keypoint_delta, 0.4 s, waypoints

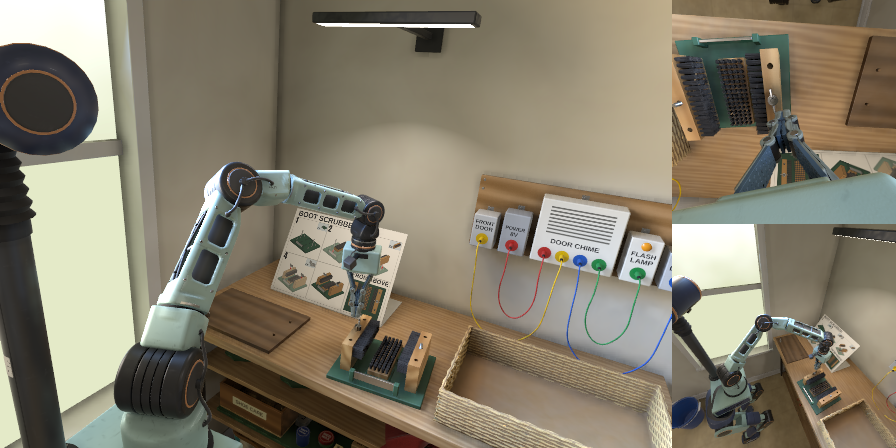R 98 571 995, -1 100 0, -98 -1 18, 0. Base. Camera 1481, 2 32 95, 100 -8 0

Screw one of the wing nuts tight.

R502498493505500500496500501
